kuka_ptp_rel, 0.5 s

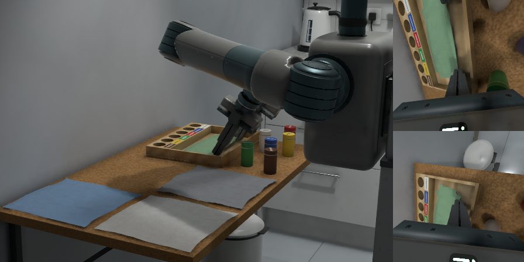R joints 72 83 -87 137 52 -65 -30, 498 -405 792, 50 2 -87, -87 -3 -50, 2. L joints 100 -18 -110 100 69 -81 35, 491 -214 790, 49 2 -87, -87 -3 -49, 2. Torso joints 582. Base. Camera -316 1546 1365, 43 -86 -26, -89 -45 1

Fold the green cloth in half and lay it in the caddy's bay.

R: PTP_REL {A1 -0.14, A2 -0.15, A3 -0.05, A4 0.19, A5 -0.49, A6 -0.21, A7 0.36}
R: GRIP(0.0)
L: PTP_REL {A1 -0.02, A2 0.14, A3 -0.04, A4 0.33, A5 -0.29, A6 0.04, A7 0.32}
L: GRIP(0.0)
